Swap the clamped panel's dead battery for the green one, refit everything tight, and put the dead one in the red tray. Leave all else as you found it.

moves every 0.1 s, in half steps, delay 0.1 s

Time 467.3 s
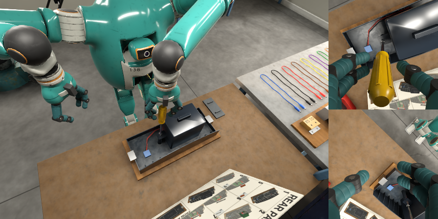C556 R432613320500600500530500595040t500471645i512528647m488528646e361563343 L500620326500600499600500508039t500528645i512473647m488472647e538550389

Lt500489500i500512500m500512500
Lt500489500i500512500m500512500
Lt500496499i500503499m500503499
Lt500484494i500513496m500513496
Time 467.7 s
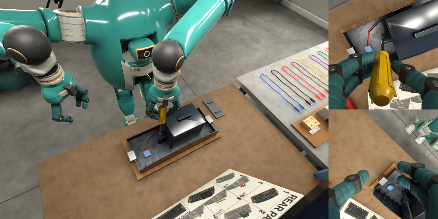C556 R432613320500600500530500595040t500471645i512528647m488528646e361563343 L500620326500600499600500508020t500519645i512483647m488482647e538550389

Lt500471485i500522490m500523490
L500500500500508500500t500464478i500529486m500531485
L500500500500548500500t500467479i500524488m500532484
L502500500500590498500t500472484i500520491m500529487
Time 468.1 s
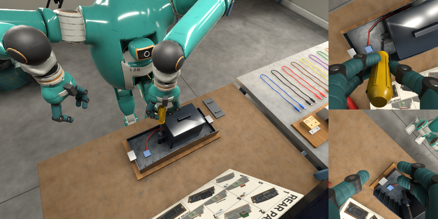C556 R432613320500600500530500595040t500471645i512528647m488528646e361563343 L500620326500600499600500492011t500514643i512489644m488482646e539551389

L502500500500610498500t500477488i500515493m500525489
L502500498500616498500t500476487i500516493m500526489
L502500498500616498500t500474485i500518491m500528487
L500500498500616498500t500472484i500519491
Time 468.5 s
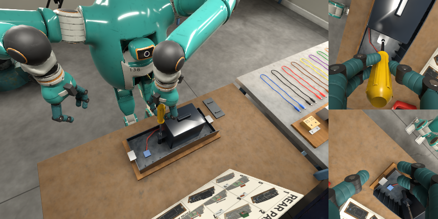C556 R432613320500600500530500595040t500471645i512528647m488528646e361563343 L501620326500600499560499420012t500514643i512489644m488482646e542557387

L498500498500616498500t500473485
L498500498500616496500
L498500498500616498500i500518491
L498500498500616498500e506512496
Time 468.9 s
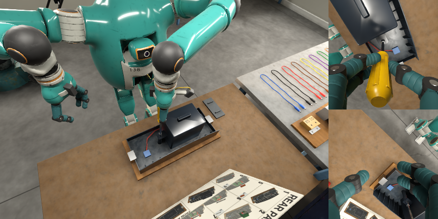C556 R432613320500600500530500595040t500471645i512528647m488528646e361563343 L500620325500600499477499403011t500514643i512489644m488482646e544561386

L498500500498614498500
L498500500498616498500t500474486i500518492
L498500500500616498500
L498500500500616498500
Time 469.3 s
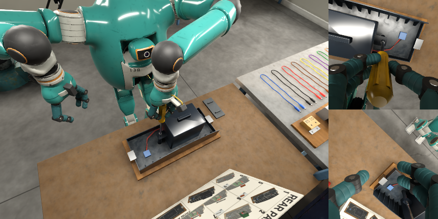C556 R432613320500600500530500595040t500471645i512528647m488528646e361563343 L500620325501600498416499446012t500514643i512489644m488482646e545563385

L498500500500616500500
L498500500500614500500t500475486i500517492m500527488
L498500502500616498500
L498500502500616498500t500475487m500526488
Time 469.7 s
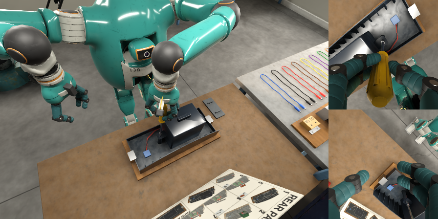C556 R432613320500600500530500595040t500471645i512528647m488528646e361563343 L500620325500600498408501540012t500514643i512489644m488482646e546568384

L498500502500616500500i500516492e502508500
L498500502500608500500
L500500502500566500500
L500500500500524500500
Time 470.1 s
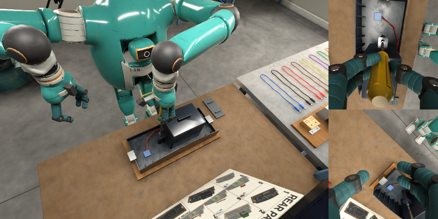C556 R432613320500600500530500595040t500471645i512528647m488528646e361563343 L499620325499600498455501589012t500514644i512489644m488482646e546570384

L500500500t500480491i500512495m500522491
Lt500484493i500509496m500519492
L500500500500504500500
L500500502500530500500m500519493
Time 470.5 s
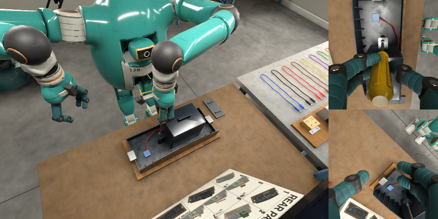C556 R432613320500600500530500595040t500471645i512528647m488528646e361563343 L499620325500600498460501592012t500515644i512489645m488482646e547570384

L502502502500556500500
L502502502500566500500
L502500502500564500500
L500502502500542500500t500481491i500511495m500521491
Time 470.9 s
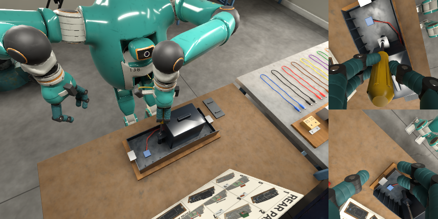C556 R432613320500600500530500595040t500471645i512528647m488528646e361563343 L500620326499600499504501600013t500515644i512488645m488483646e547572384

Lt500478489i500514494m500522490
Lt500476488i500516493m500524489
hold
L500500500500504500500i500515493
L500500500500516500500t500477488
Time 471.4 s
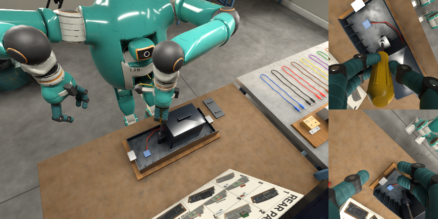C556 R432613320500600500530500595040t500471645i512528647m488528646e361563343 L500620326499600499510502599012t500515644i512489645m488483646e547572384

L500500500500524500500
L500500500500518500500
hold
hold
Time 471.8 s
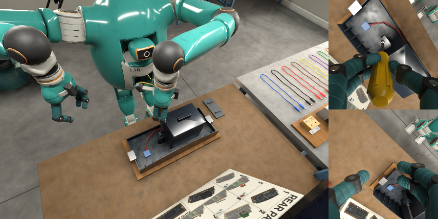C556 R432613320500600500530500595040t500471645i512528647m488528646e361563343 L500620326499600499521502598012t500515644i512489645m488483646e547572383

L500500500500496500500
L500500500500488500500
L500498500500486500500
L500496500500484500500
